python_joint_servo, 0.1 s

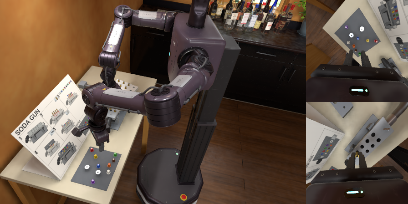R joints 94 7 -112 91 -68 3 55, 433 18 979, 0 0 -100, -87 -49 0, 11. L joints 111 61 -128 107 -69 4 -17, 446 321 1017, 0 0 -100, 49 -87 0, 25. Torso joints 857. Base. Camera 314 929 1812, -9 -75 -66, -100 5 9
right.servo_j([1.636, 0.124, -1.958, 1.589, -1.190, 0.055, 0.953])
right.gripper.move(0.011)
left.servo_j([1.940, 1.056, -2.231, 1.864, -1.197, 0.071, -0.296])
left.gripper.move(0.025)
torso.move(0.857)
base.move(0.000, 0.000, 0.000)

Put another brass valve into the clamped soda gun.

right.servo_j([1.629, 0.121, -1.962, 1.582, -1.185, 0.050, 0.950])
right.gripper.move(0.000)
